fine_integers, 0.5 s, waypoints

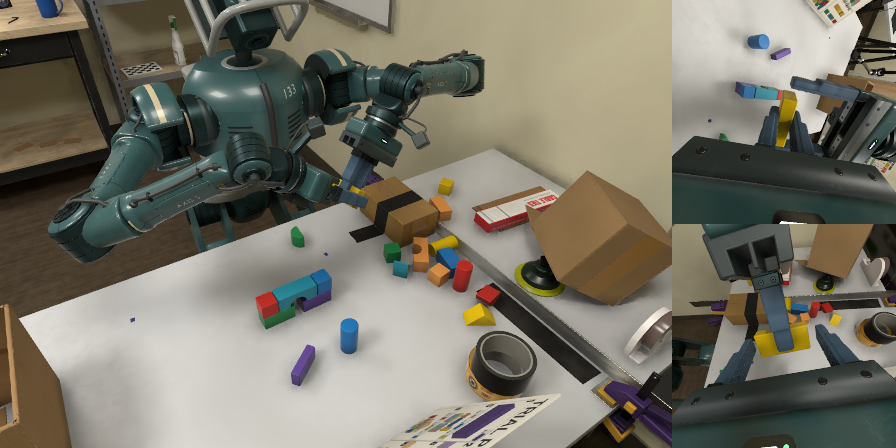R 430 9 276, -3 81 -59, 99 12 12, 84. L 431 19 274, 17 -61 -77, 3 -78 63, 16. Base. Camera 999 -353 744, -67 41 -63, 52 85 0
43040,889,27615,-15133,-18215,-8965,8407,43063,1919,27416,24593,1089,1960,1603,0,0,0

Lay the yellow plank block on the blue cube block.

43064,929,27637,-15191,-18177,-8963,5737,43064,1929,27421,24591,1091,1960,9,-10,1,0
